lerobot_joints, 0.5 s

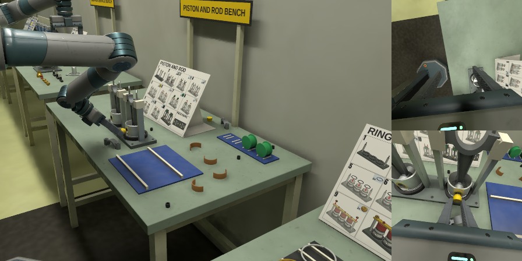R joints 87 5 -129 117 28 -85 -48, 572 6 50, 71 1 -71, 1 -100 0, 25. L joints 93 65 -73 117 100 -107 145, 501 380 329, 0 0 -100, 100 3 0, 100. Torso joints 802. Base. Camera 124 -1273 604, 50 77 -38, 84 -54 1
{"right_j1.pos": 87.2, "right_j2.pos": 5.2, "right_j3.pos": -128.9, "right_j4.pos": 117.4, "right_j5.pos": 28.2, "right_j6.pos": -85.0, "right_j7.pos": -47.5, "right_grip.pos": 20, "left_j1.pos": 92.8, "left_j2.pos": 65.2, "left_j3.pos": -73.1, "left_j4.pos": 116.6, "left_j5.pos": 100.0, "left_j6.pos": -106.7, "left_j7.pos": 144.7, "left_grip.pos": 78, "t1.pos": 802.3, "forward.pos": 0.0, "left.pos": 0.0, "turn_left.pos": 0.0}

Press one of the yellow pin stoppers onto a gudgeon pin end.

{"right_j1.pos": 87.6, "right_j2.pos": 5.6, "right_j3.pos": -128.7, "right_j4.pos": 115.6, "right_j5.pos": 28.4, "right_j6.pos": -83.0, "right_j7.pos": -48.8, "right_grip.pos": 0, "left_j1.pos": 92.8, "left_j2.pos": 65.2, "left_j3.pos": -73.1, "left_j4.pos": 116.6, "left_j5.pos": 100.0, "left_j6.pos": -106.7, "left_j7.pos": 144.7, "left_grip.pos": 78, "t1.pos": 802.3, "forward.pos": 0.0, "left.pos": -0.1, "turn_left.pos": 0.0}
